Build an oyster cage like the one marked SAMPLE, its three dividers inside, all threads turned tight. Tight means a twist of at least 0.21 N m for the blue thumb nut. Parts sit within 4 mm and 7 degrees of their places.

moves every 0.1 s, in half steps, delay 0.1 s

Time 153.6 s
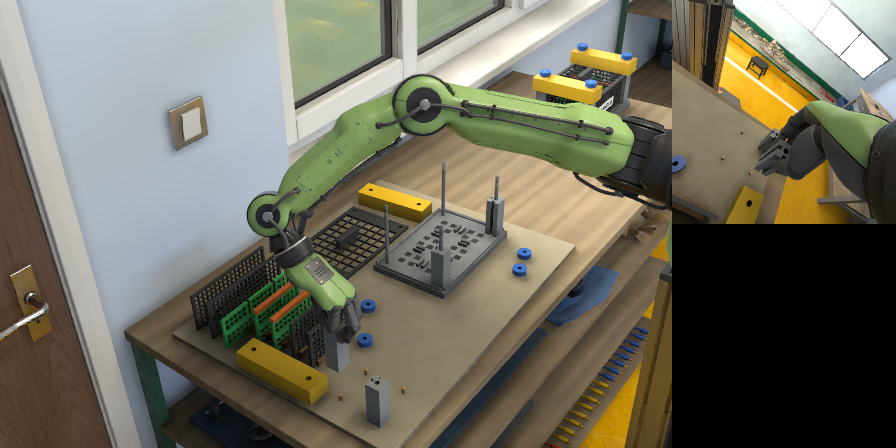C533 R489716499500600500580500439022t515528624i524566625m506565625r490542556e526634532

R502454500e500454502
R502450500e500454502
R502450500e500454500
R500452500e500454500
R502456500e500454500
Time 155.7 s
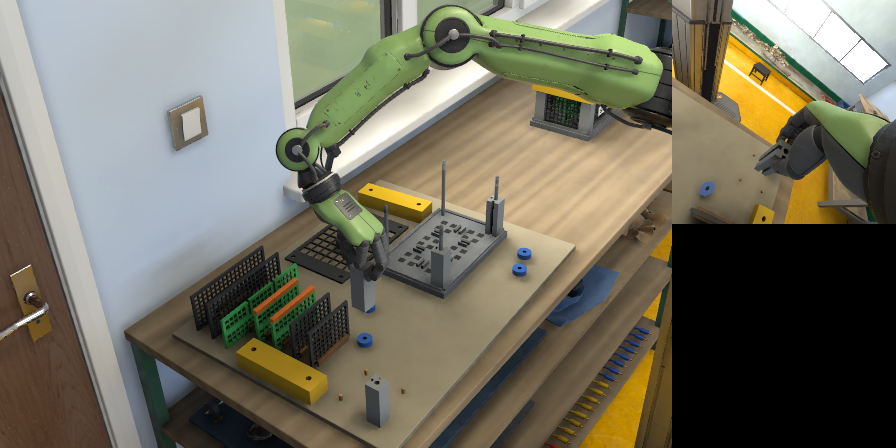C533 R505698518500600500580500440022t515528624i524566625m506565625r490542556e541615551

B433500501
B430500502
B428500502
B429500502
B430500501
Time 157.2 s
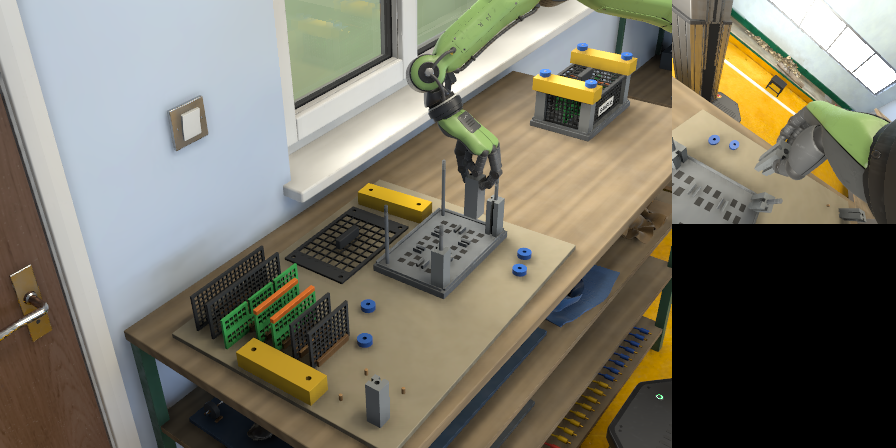C533 R556698579499600500580500440022t514528624i523566625m507565625r490543555e592615612

hold
hold
hold
R501496502500502500500
R489490502501514502500
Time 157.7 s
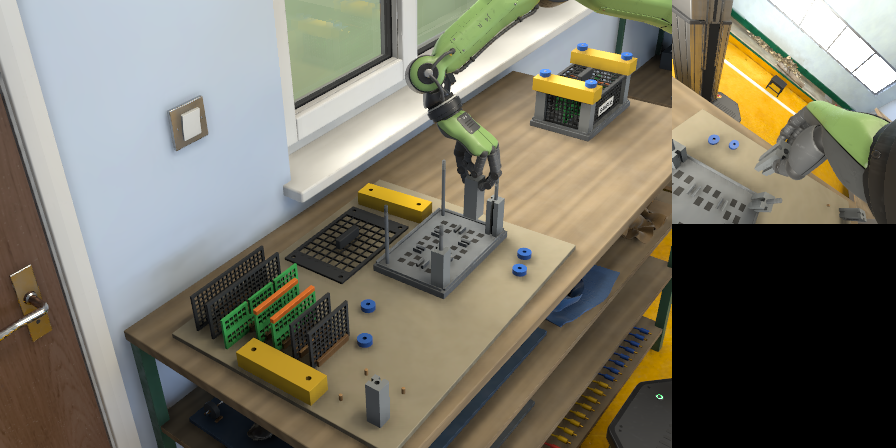C533 R556698579500600500580500440022t514528624i523566625m507565625r490543555e592615612

R474484504501528502500
R464484514501546502500
R456490522500558502500
R453496526500562502500
R451500525500564500500
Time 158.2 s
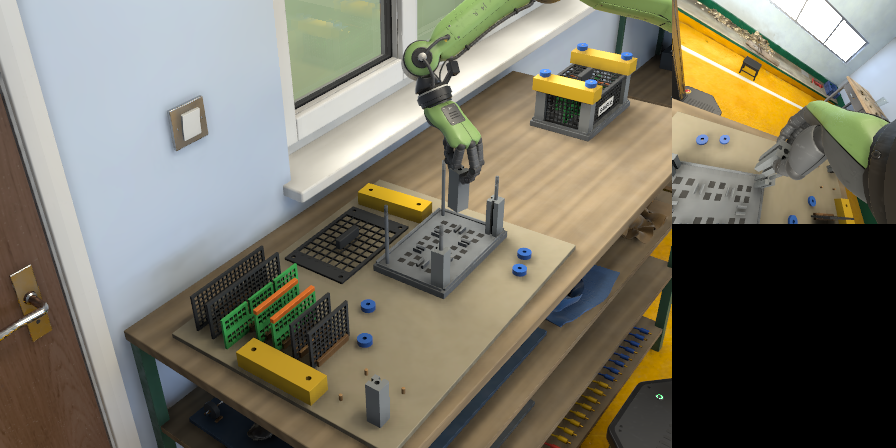C533 R546695583498600501549502413022t514528624i523566625m507565625r490543555e593616621

R447502522498564500500
R444500519498564500500
R440498516500564500500
R437494515502562500500
R433490515501562502500
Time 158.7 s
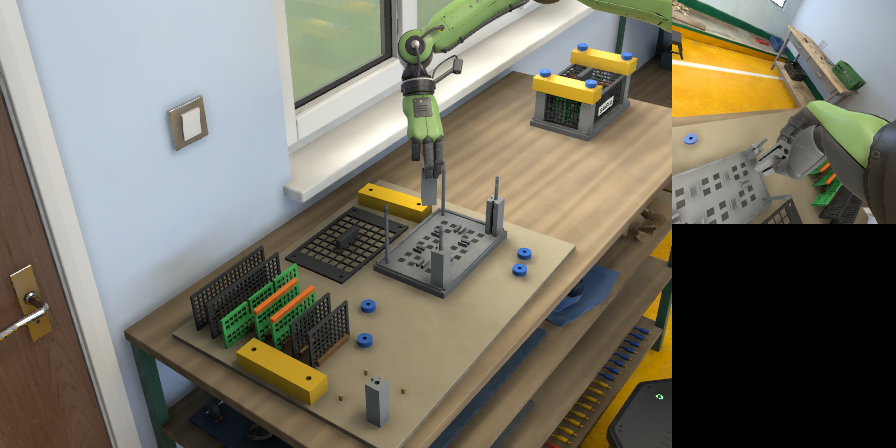C533 R531695588500600502493502400022t514528624i523566625m507565625r490543555e593618628

R433488513500562502500
R436488511500558502500
R442488511500552502500
R455490508500540502500
R466492504498530501500
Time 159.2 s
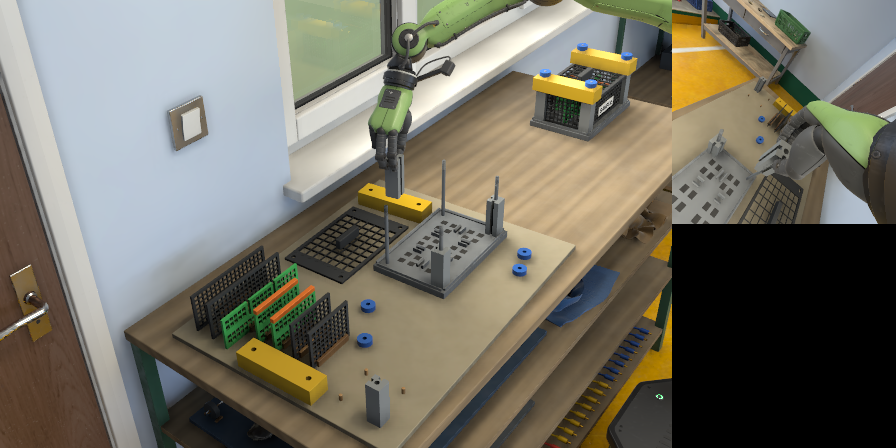C533 R516692592500600501447501415022t514528624i523566625m507565625r490543555e593619626

R483496502500516502500
R494498501
hold
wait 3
R502504500
R502516500e500516502
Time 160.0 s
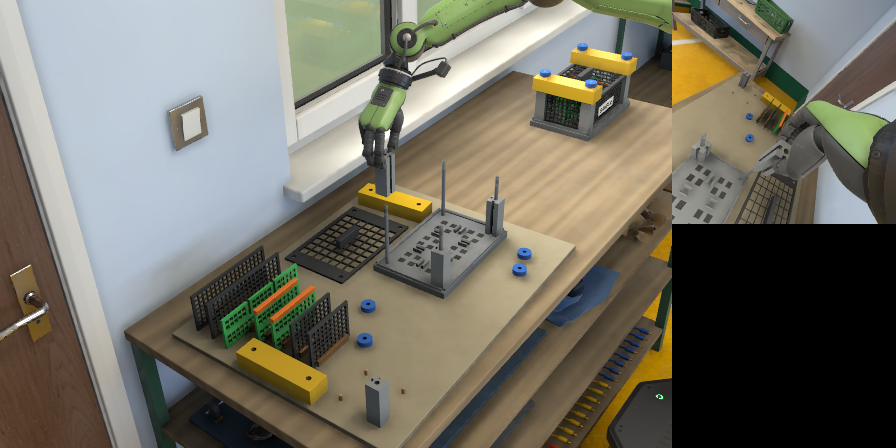C533 R513692592500600501441500419022t514528624i523566625m507565625r490543555e592619625

R500530500e500532500
R498534500e500538500
R499522498e500526500
R500508498
hold
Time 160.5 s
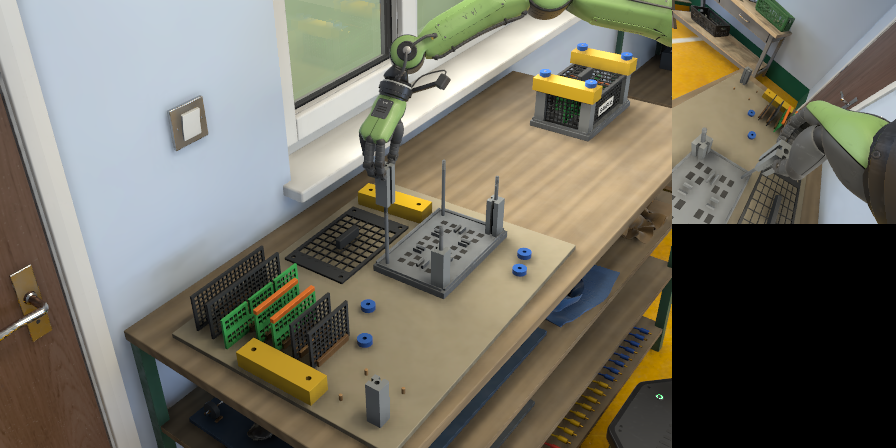C533 R513698592500600501441500419022t514528624i523566625m507565625r490543555e592626625

hold
hold
hold
R500498500
R500496498
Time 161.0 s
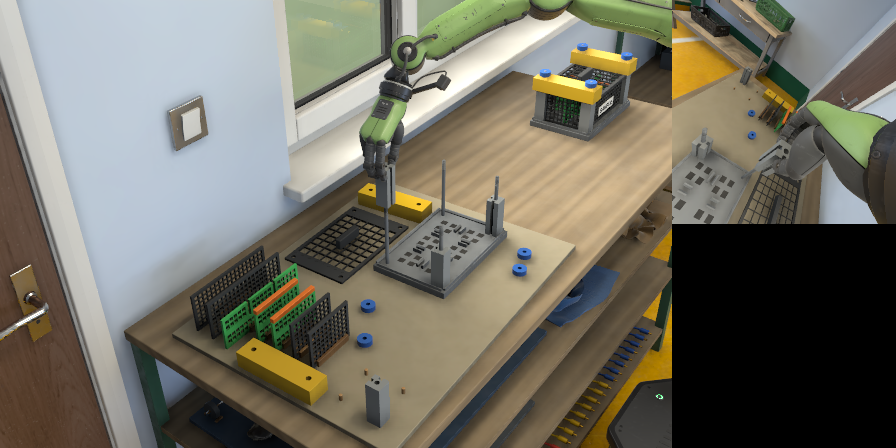C533 R513698592500600501441500419022t514528624i523566625m507565625r490543555e592625625

hold
R500498498500502500500
hold
hold
hold
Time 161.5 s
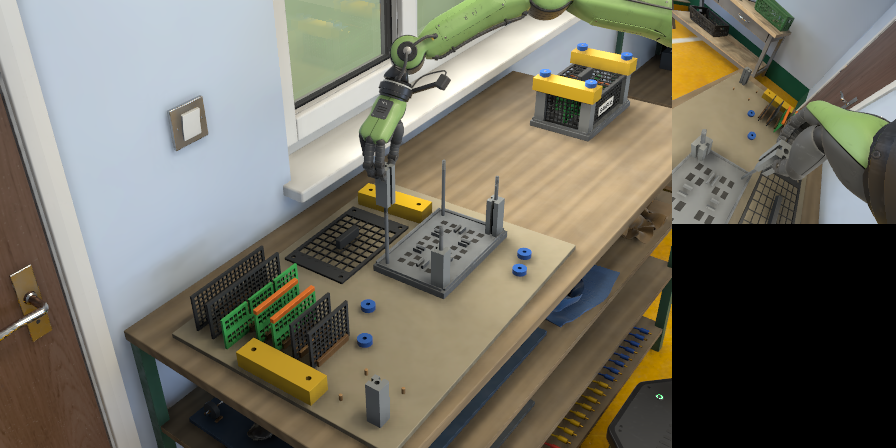C533 R513698591500600501441500419022t514528624i523566625m507565625r490543555e592625625

hold
hold
R502500499
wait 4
R502500500
R502502500
R500506500500500500500e501508502
R500508498e500512502
R500508498e500512502
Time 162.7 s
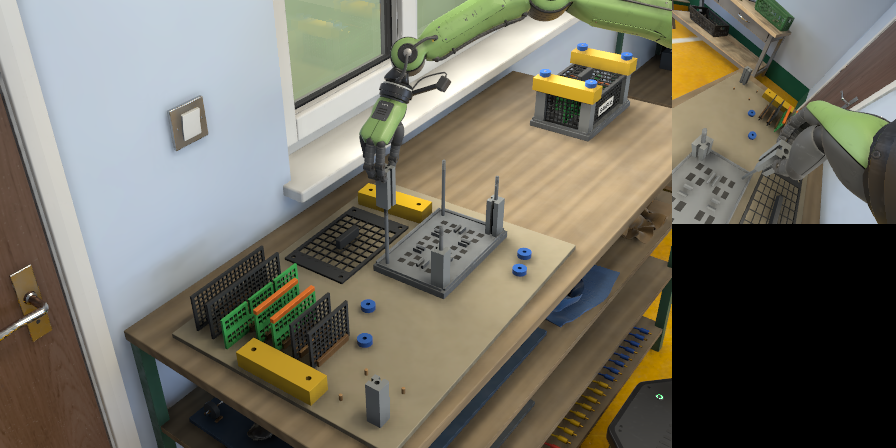C533 R514700591500600500441500419022t514528624i523566625m507565625r490543555e592627625

R500504500e500508502
R502504500e500510502
R502504500e500508502
R500504498e500504502
hold
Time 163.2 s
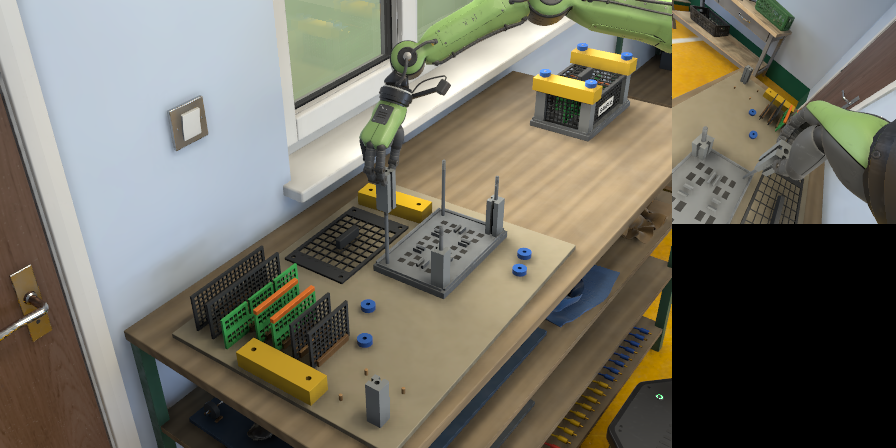C533 R514701591500600500441500419022t514528624i523566625m507565625r490543555e592628625

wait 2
R502500500
R502508500e500510502
R500520500e501522502
R500534500e500536502
R500546500e500542502
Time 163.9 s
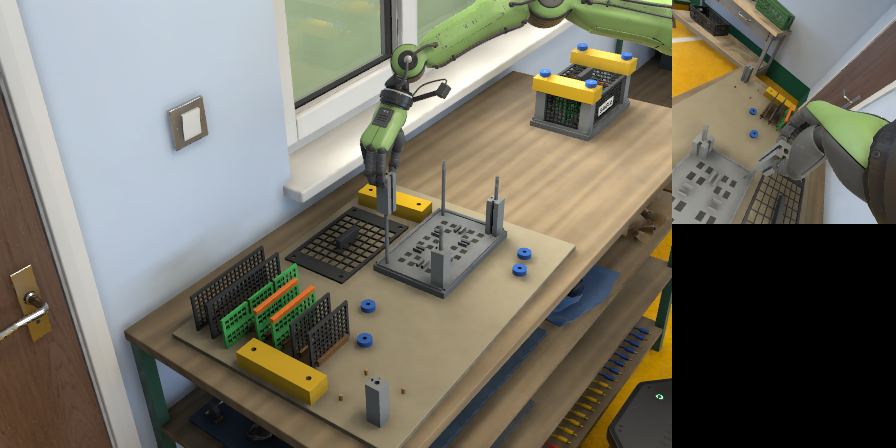C533 R514704591500600500441500419022t514528624i523566625m507565625r490543555e592632625

R500554500e500546502
R500552500e500546502
R500548500e500546502
R498544500e500544502
R500544500e500546500
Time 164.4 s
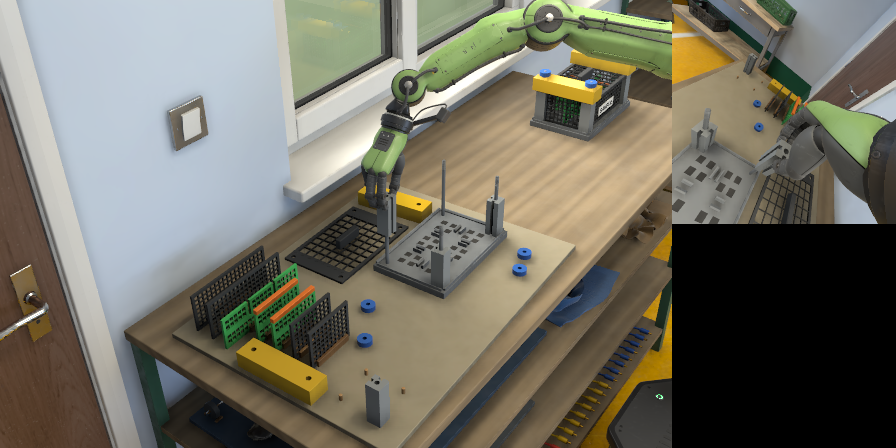C533 R514717591500600501441500420022t514528624i523566625m507565625r490543555e592645625

R500544498e500544500
R500546498e500546502
R500548500e500546502
R500546500t503520494i499490497m499492498e500546502
R500538500e500544500
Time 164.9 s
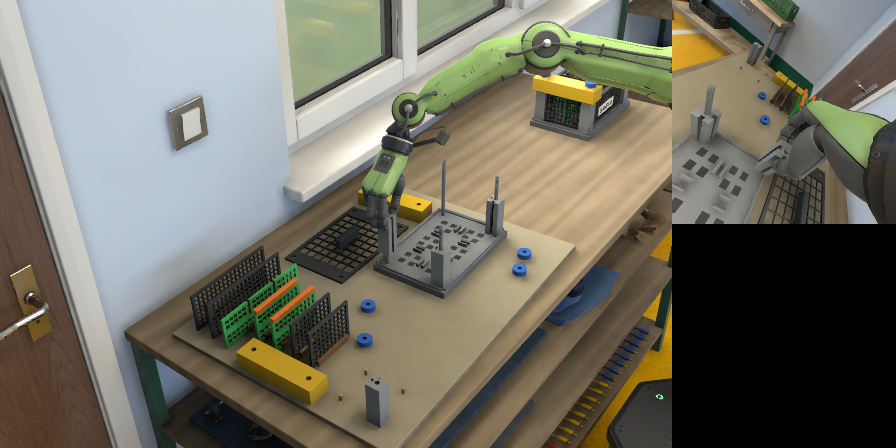C533 R514730591500600501441500420022t514528624i523566625m507566625r490543555e592657625

R500524498e500534500
R500510498e500518500
hold
hold
hold
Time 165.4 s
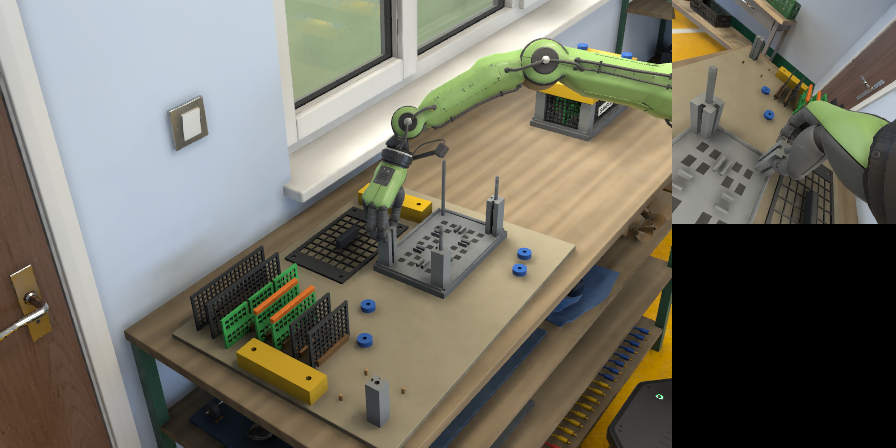C533 R514734591500600500441500419022t514529624i523566625m506565626r490543555e592662625

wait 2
R500502500
R500504500
R500506500e501508502
R502506500e501512502
Re501508502
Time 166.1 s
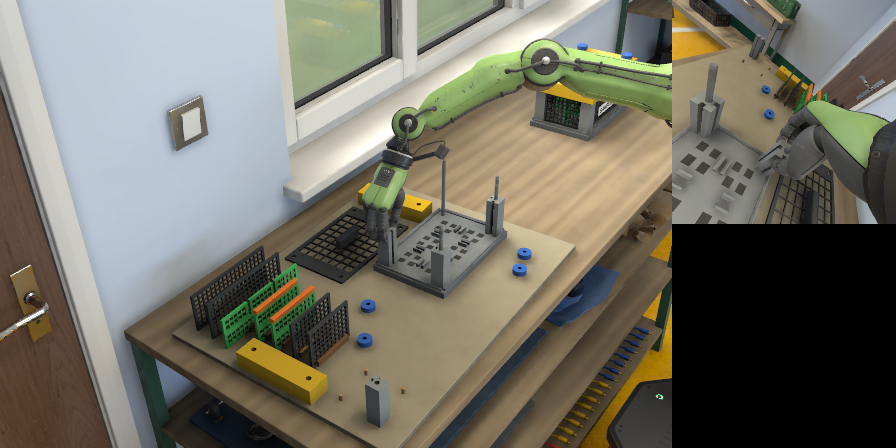C533 R514735591500600500441500419022t514529624i523566625m506565626r490543555e592663625

hold
R500504498500500500500
hold
hold
R500500500
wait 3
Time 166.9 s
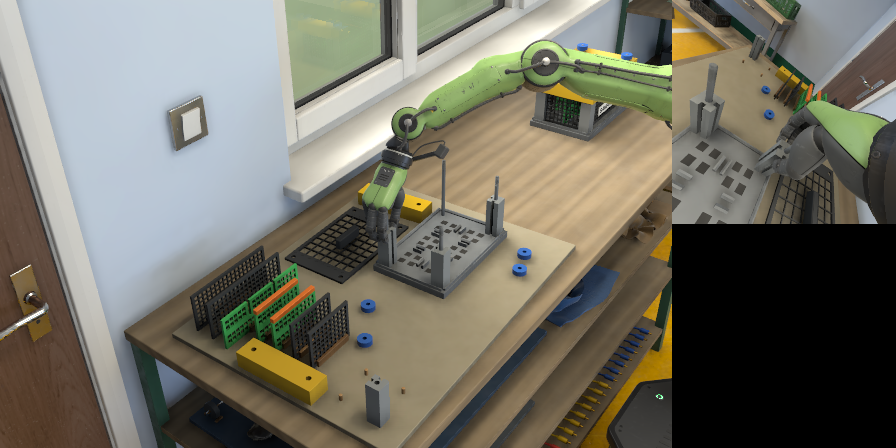C533 R513735591500600500441500419022t514528624i524566625m506565625r490543555e593663625

Rt501518494i499491497m500493497
Rt501508498i500496499m500497499
Rt500499500i500501500m500501500
Rt500498500i500502500m500502500
Rt500498500i500503500m500503500
Rt500497500i500504500m500504500
Rt500494500i500505500m500506500r500499503
Rr500499505
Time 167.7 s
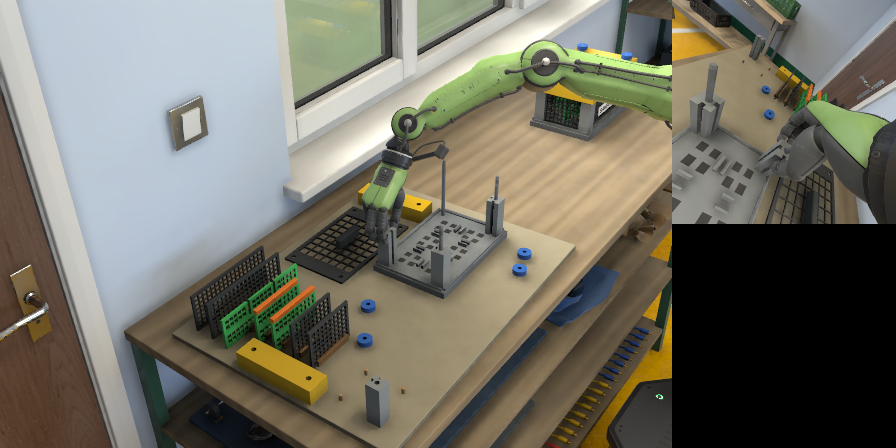C533 R513735591500600500441500419031t514524624i524570625m506570626r490543555e592663625

Rr500499505
Rt501499500r500499505
Rr500499505
Rr500499504
Rr500499503
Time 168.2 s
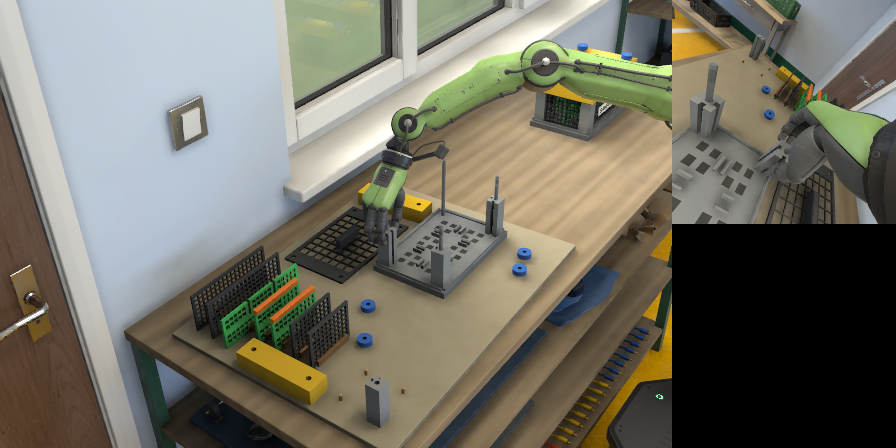C533 R513735591500600500441500419038t515520624i524573625m506574626r490541564e592663625

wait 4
R500500500
hold
hold
R500498500
R500488500e500488500
R500472500e500472500
R502456499e500460500
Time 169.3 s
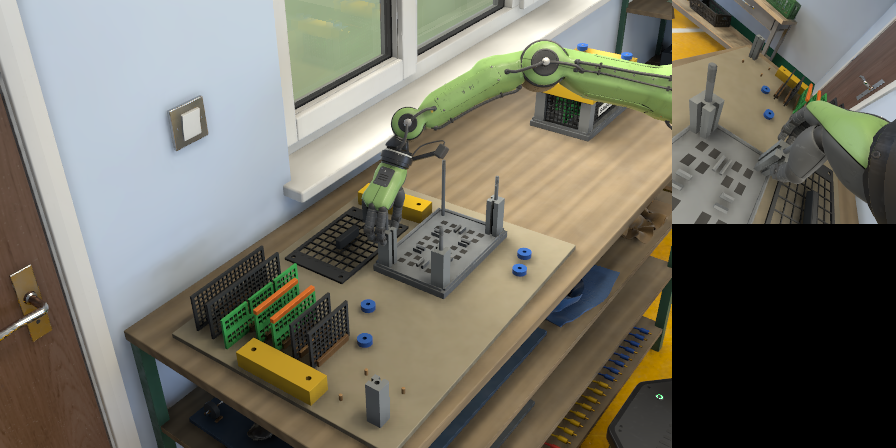C533 R513733591500600500441500419038t515520624i524573625m506574626r490540566e592660625

R502446499e500452500
R502444500e500452500
R502448500e500454500
R502454500e500454500
R502456500e500454500
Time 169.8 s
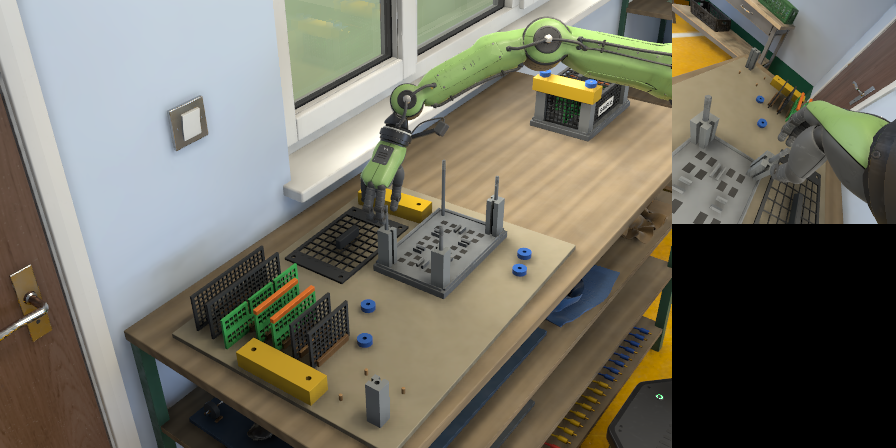C533 R513720591500600500441500419038t515520624i524573625m506574626r490540566e593647625

R502462500e500456502
R502476500e500468502
hold
R500500500
hold
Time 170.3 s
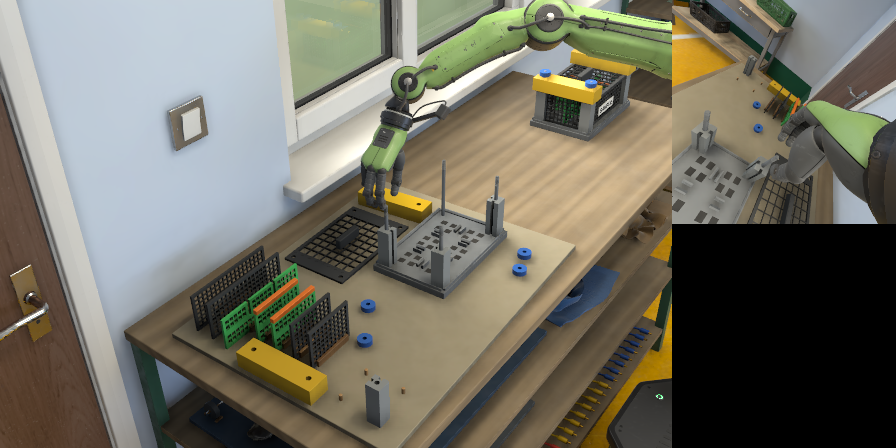C533 R514714592500600500441500419038t515520624i524573625m506574626r490540566e592641625

hold
hold
B502500500
B508500500
B517500500
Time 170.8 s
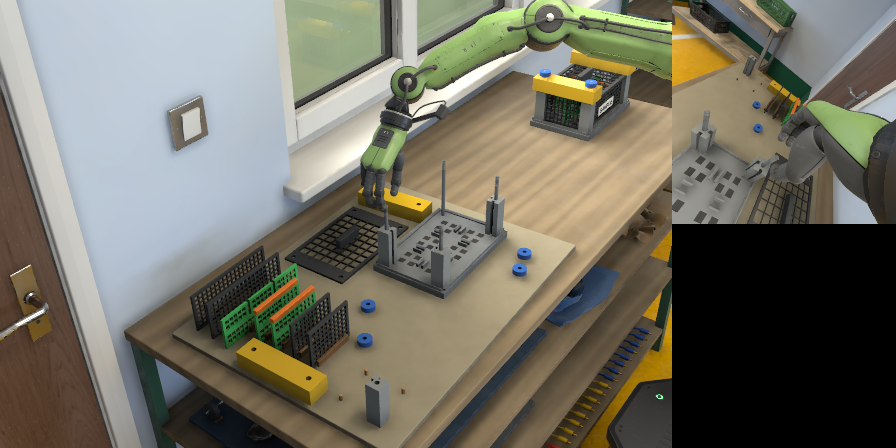C533 R513713591500600500441500419038t515520624i524573625m506574626r490540566e592641624

B528500499
B538500499
B546500499
B553500499
B560500498
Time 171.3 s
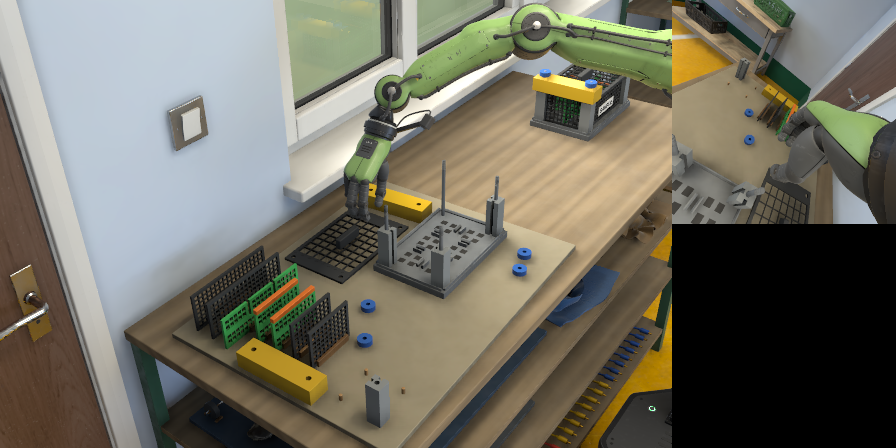C533 R502713578500600500441500419038t515520624i524573625m506574626r490540566e579641608

B565500498
B568500498
B571500498
B572500498
B571500498
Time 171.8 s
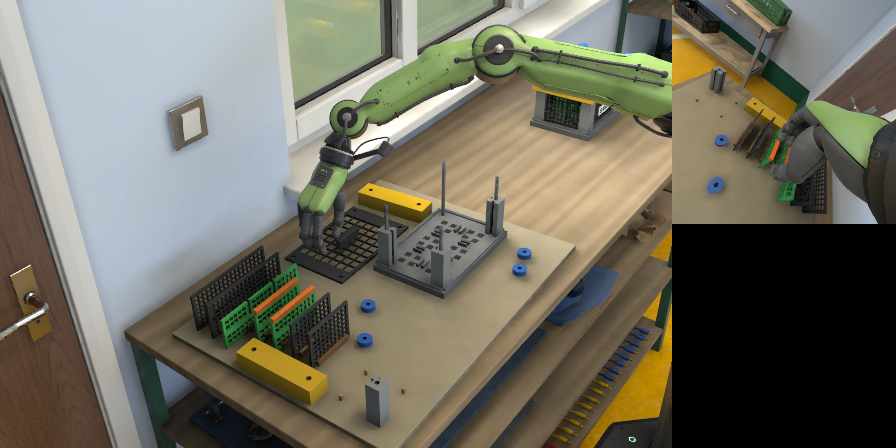C533 R480713552500600500440500420038t515520624i524573625m506574626r490540566e557641581

B568500498
B564500498
B559500498
B552500498
B545500499
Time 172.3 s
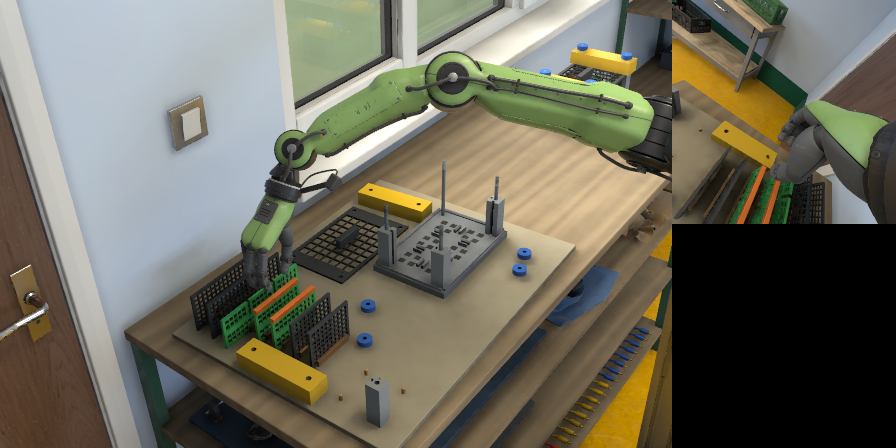C533 R458714526500600500440500420038t515520624i524573625m506574626r490540566e536641557

B536500499
B527500500
B517500500
hold
hold
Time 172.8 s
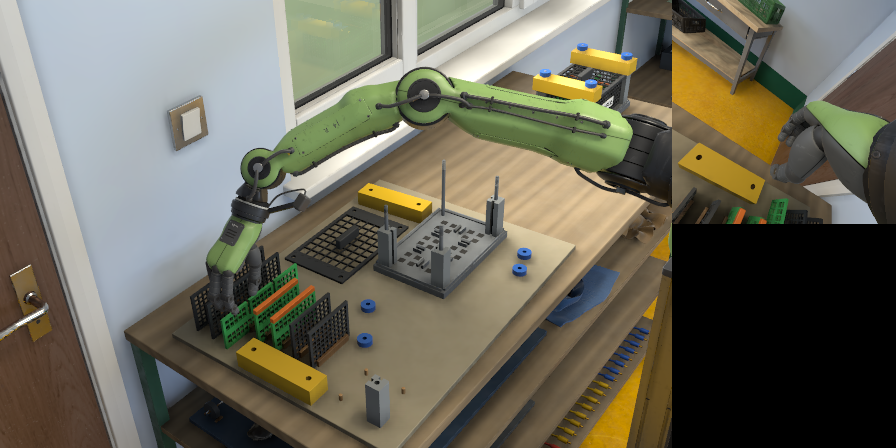C533 R448714515500600501440500420038t515520624i524573625m506574626r490540566e528641547

hold
R519502488502486499500t500497500i500503500m500503499 B501500500
R536508472505470497500m500503499
R556512458505454497500m500502500
R571512455503444497500
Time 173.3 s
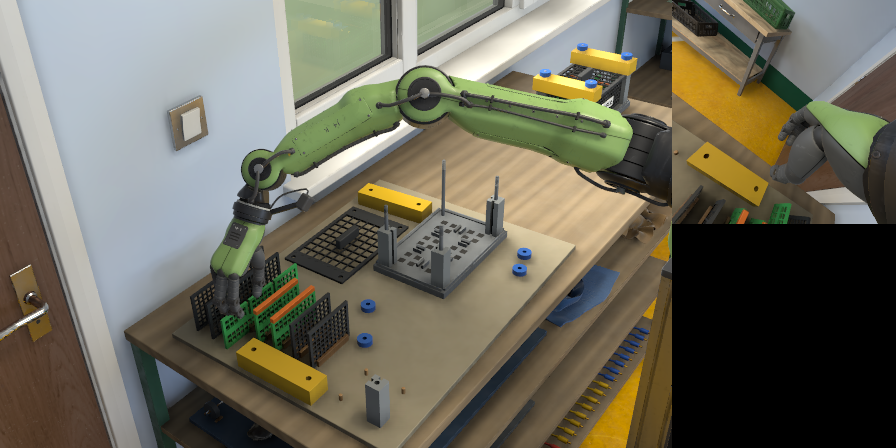C533 R453715512501600503451503413043t515518624i524576625m506576625r490540566e529640547

R580510458502438499500
R582510458502436499500
R583510456500434498500
R582510458500436498500
R583508463499436498500
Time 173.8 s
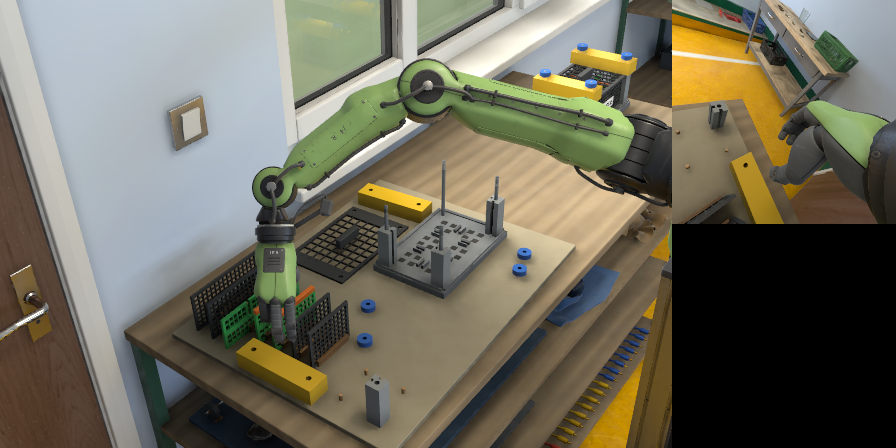C533 R474718500500600505506505400044t515517624i524576625m506576625r490540566e529636544

R585508465499436498500
R583506465499436498500
R580508466497438497500
R575506471497442497500
R570504476497448497500
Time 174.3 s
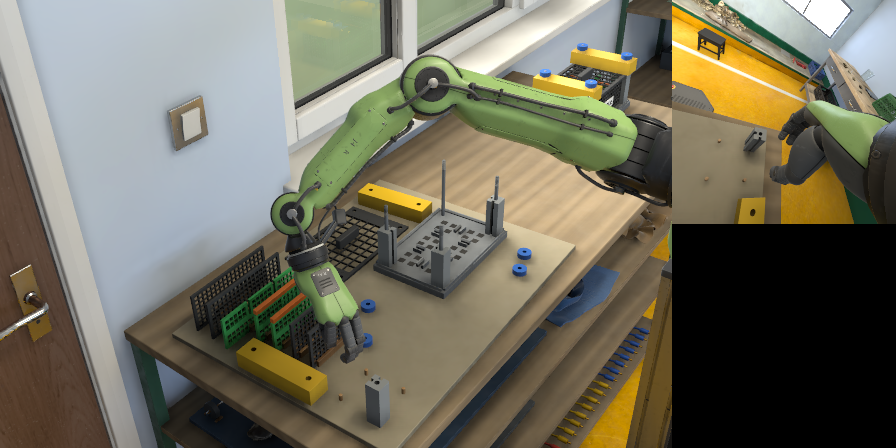C533 R495720491499600503560503420044t515517624i524576625m506576625r490540566e529631536

R554502482497460497500
R538502489497472497500
R520500495498484500500
hold
R502500500
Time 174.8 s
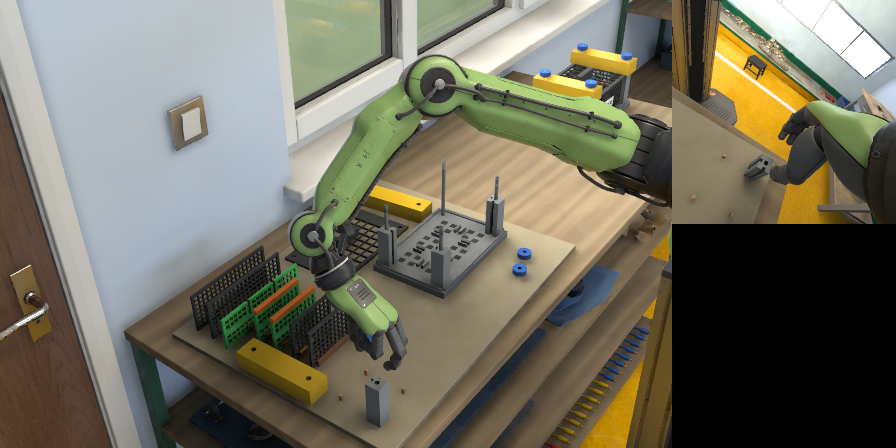C533 R505721487499600500580501440044t515517624i524576625m506576625r490540566e530629532

hold
hold
R500508500e500510500
R500524500e500526500
R500542500e500540498
R500554500e499548498
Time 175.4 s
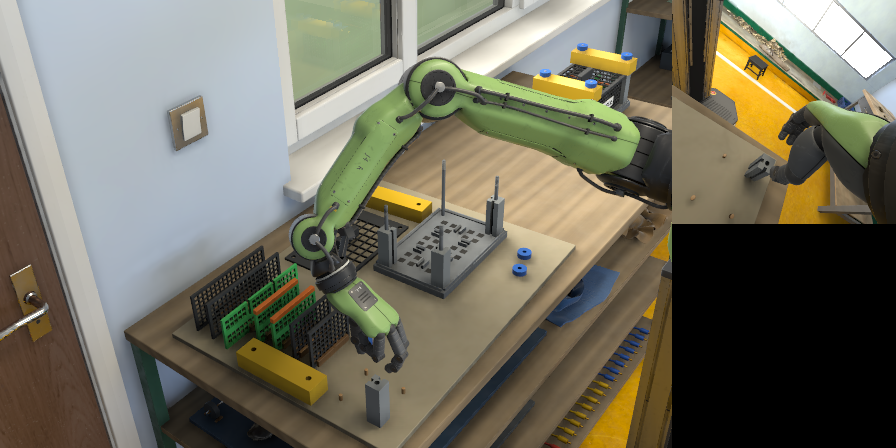C533 R505724487499600500579501439044t515517624i524576625m506576625r490540566e530634532

R500556500e499550498
R500550498e500548498
R499544498e500544500
R499532498e502542500
R500516500e502526500
